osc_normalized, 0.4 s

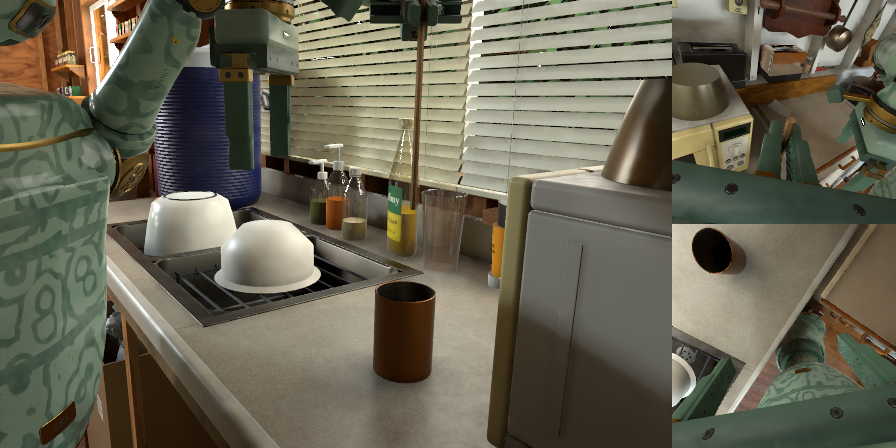R 412 13 273, 0 0 -100, 0 -100 0, 110. L 558 124 411, 13 -94 -31, -99 -13 0, 7. Camera 571 -477 320, -17 96 -23, 98 18 1

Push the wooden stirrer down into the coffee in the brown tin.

[0.000, 0.000, 0.000, 0.000, 0.000, 0.000, -1.00, -0.051, -0.316, -0.252, 0.011, 0.008, -0.250, 1.00]
